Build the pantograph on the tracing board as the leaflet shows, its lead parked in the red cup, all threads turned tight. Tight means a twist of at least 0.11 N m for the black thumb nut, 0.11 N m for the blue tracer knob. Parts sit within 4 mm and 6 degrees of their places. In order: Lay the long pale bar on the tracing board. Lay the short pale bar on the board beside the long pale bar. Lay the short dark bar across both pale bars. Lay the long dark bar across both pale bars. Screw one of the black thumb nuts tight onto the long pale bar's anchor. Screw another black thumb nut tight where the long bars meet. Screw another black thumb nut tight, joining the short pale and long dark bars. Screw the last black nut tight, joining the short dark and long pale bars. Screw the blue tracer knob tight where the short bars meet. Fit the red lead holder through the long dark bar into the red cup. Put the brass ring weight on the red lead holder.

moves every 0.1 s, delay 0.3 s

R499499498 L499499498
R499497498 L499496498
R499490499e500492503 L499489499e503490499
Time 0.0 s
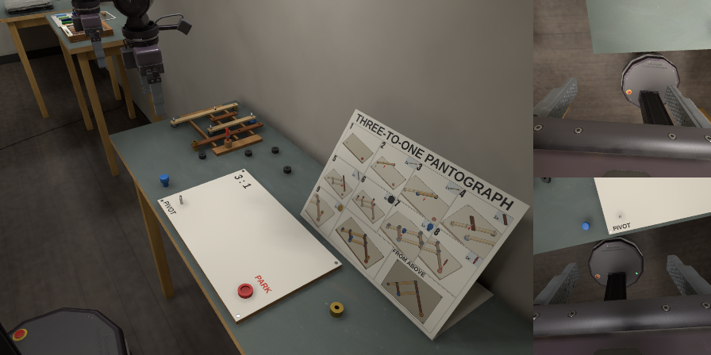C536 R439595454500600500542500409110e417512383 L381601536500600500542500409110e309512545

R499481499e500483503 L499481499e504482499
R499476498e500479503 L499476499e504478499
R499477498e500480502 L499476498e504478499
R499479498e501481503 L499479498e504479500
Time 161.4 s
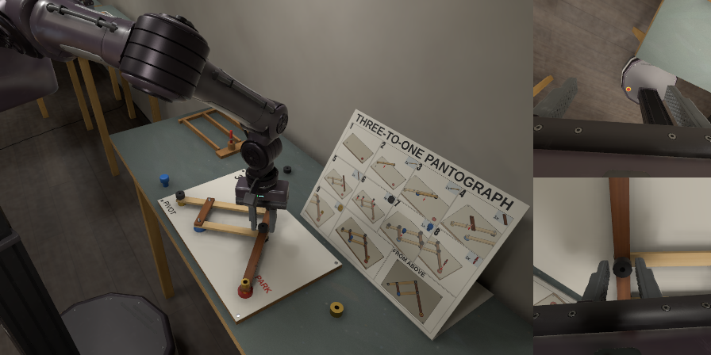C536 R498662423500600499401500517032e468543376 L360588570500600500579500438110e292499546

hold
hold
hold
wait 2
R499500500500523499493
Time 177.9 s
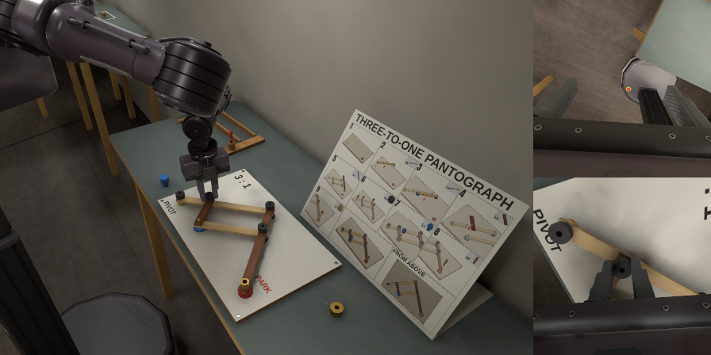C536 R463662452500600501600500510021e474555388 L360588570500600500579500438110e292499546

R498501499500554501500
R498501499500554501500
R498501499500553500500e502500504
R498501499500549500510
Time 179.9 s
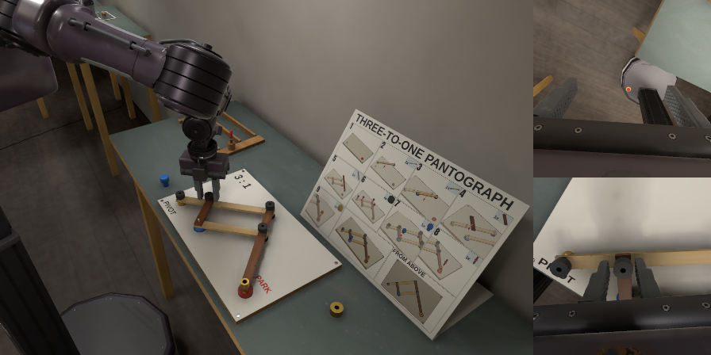C536 R463662452500600500600500501031e474555388 L360588570500600500579500438110e292499546

R499499500500448500500
R499499500500448500500e503497505
R499500499500448499500
R500499500500448499500
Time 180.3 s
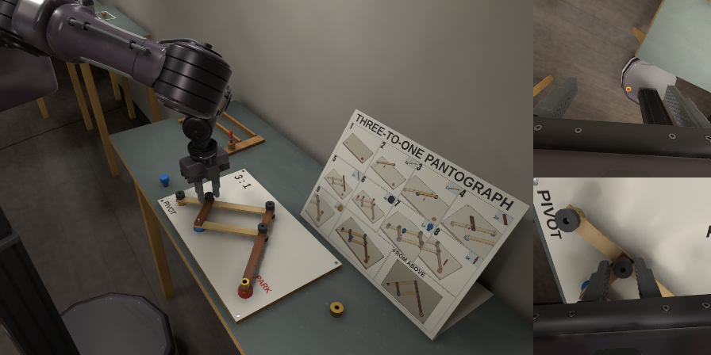C536 R463662452500600500570500571031e474555388 L360588570500600500579500438110e292499546

R499499499500448500500
R499499499500448500500
R500500499500448500500
R500499500500448500500
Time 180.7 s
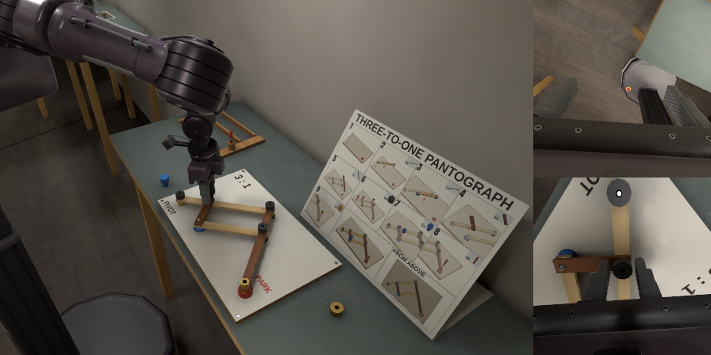C536 R463662452500600500489500599031e474554389 L360588570500600500579500438110e292499546

R499499500500449500500
R499499500500448500500
R500499499500448500500
R500499499500448500500
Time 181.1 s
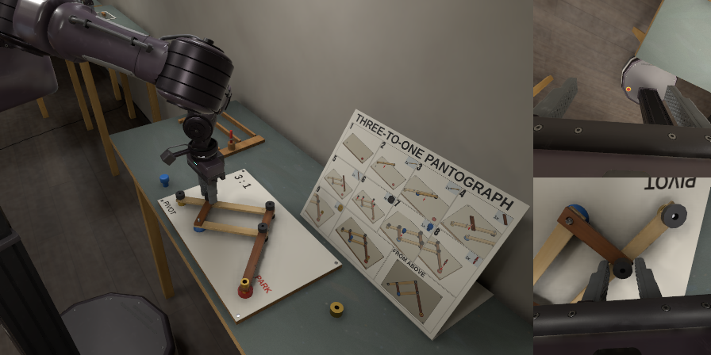C536 R463662452500600500428500570031e474554390 L360588570500600500579500438110e292499546

R499499499501448500500
R499500499501448500500e501498503
R499500499500449500500
R499499500500452500500
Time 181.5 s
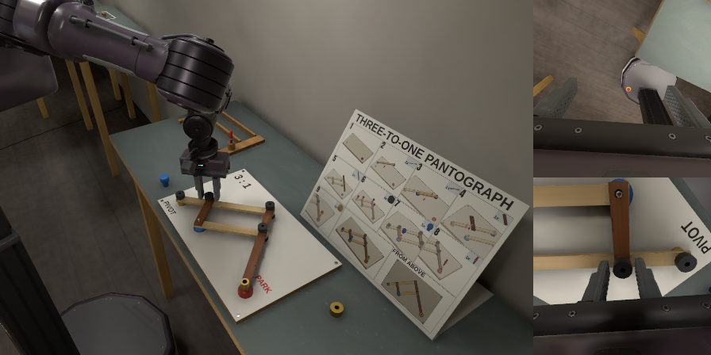C536 R463662452500600500400500498031e474554389 L360588570500600500579500438110e292499546

R499499499500470500500
R499499499500489500500
hold
R499499500500500500487
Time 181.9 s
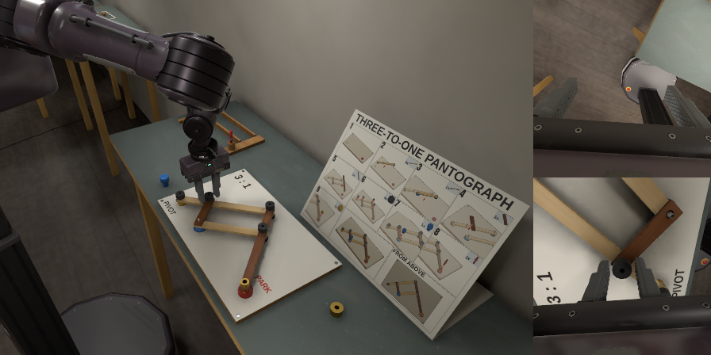C536 R463662452500600500422500437031e475553390 L360588570500600500579500438110e292499546

hold
hold
hold
hold
R499500499
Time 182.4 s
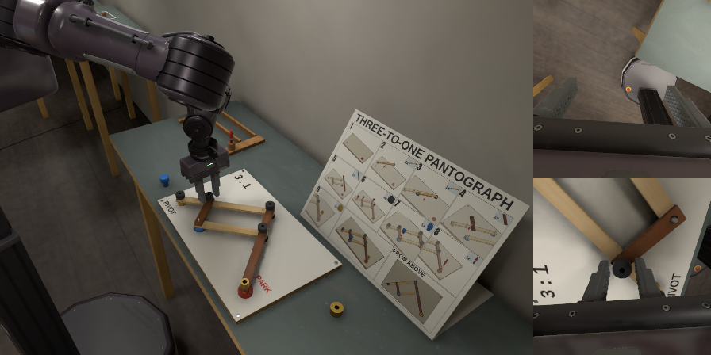C536 R463662452500600500422500437026e475553390 L360588570500600500579500438110e292499546

R499500499500504500494
R499500499500522500500
R499500499500542500500
R499500499500550500500
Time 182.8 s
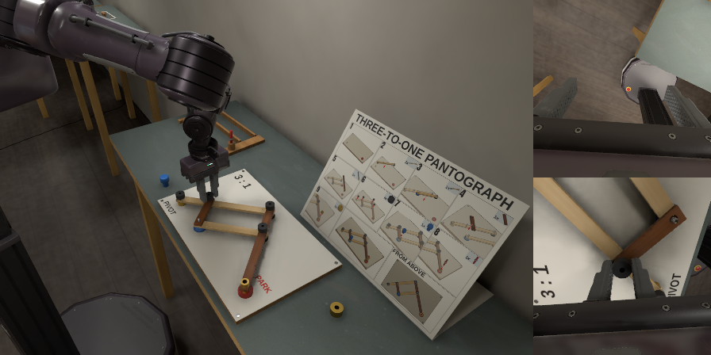C536 R463662452500600500418500442023e475553390 L360588570500600500579500438110e292499546

R499500499500551500500
R499500499500552500500
R499500499500552500500
R499500499500552500500e501500503
